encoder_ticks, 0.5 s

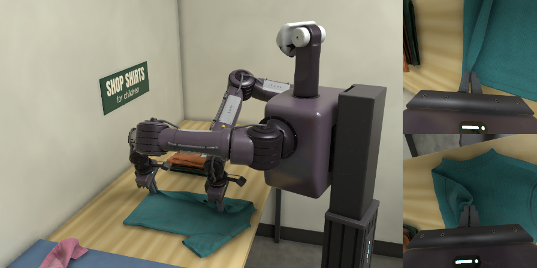R joints 106 -20 -113 96 -77 13 4, 317 73 815, 9 -26 -96, -30 91 -28, 2. L joints 94 28 -115 71 -47 21 -21, 621 101 810, 12 -39 -91, -28 87 -41, 5. Torso joints 652. Base. Camera -372 1061 1539, 57 -74 -35, -80 -60 -4
3252,1823,767,3143,1173,2198,2094,2,3123,2367,740,2857,1517,2291,1805,5,652,0,0,2048

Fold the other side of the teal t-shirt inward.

3235,1821,777,3129,1152,2189,2085,19,3123,2374,740,2866,1520,2284,1804,19,652,0,0,2048
